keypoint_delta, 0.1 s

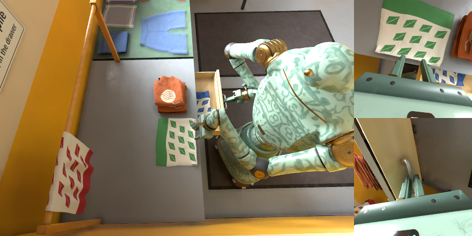R 312 1175 652, -82 57 -1, 57 82 2, 10. L 93 986 358, -37 93 -1, -1 1 100, 40. Base. Camera 1896, -1 91 41, 100 1 0

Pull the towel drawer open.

R528499500504508497498499497 L501500500499499499499499499 B500500500
